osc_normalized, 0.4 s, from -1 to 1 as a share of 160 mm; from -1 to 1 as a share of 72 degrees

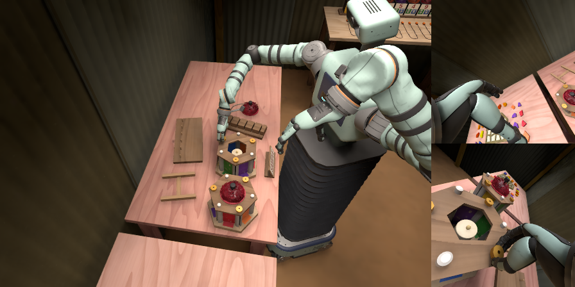R 471 -163 1024, -1 -1 -100, 59 81 -2, 18, tips 12 24 104, 21 55 106, 6 54 105. L 421 342 1529, 0 0 -100, -100 0 0, 81, tips 13 10 103, 18 -89 104, 3 -90 105. Base. Camera 685 683 1987, -13 -64 -76, -97 24 -3

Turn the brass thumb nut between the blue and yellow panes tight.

[-0.001, 0.000, 0.003, -0.002, 0.000, -0.650, 0.91, 0.000, 0.000, 0.000, 0.000, 0.000, 0.000, 0.000, 0.000, 0.000, 0.002, -0.002, 0.000, 0.000, 0.000, 0.000, -1.00, 0.000, 0.000, 0.000, 0.000, 0.000, 0.000, 0.000, 0.000, 0.000, 0.000, 0.000, 0.000]
